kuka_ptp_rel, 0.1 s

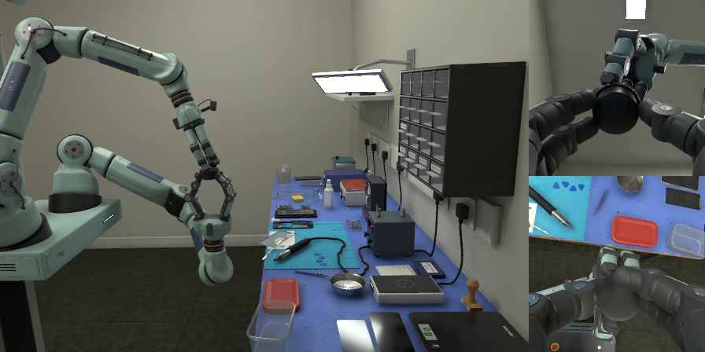R joints -82 46 -72 102 -2 55 82, 588 -44 365, 39 -14 -91, 4 -99 16, 15, tips 0 -18 174, 15 7 172, -15 32 180. L joints 16 113 57 66 12 143 -118, 582 -53 313, 0 0 100, -100 7 0, 39, tips 0 32 177, 15 -29 178, -15 -30 178. Torso joints 513. Camera 809 -1194 572, -6 97 -22, 100 5 -4

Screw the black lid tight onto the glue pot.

R: GRIP(0.3)
L: GRIP(28.9)
L: SET_thumb({thumb_x 0.0, thumb_y -8.7, thumb_z -2.9})
L: SET_index({index_x 0.0, index_y 6.7, index_z -2.9})
L: SET_middle({middle_x 0.0, middle_y 5.7, middle_z -1.9})
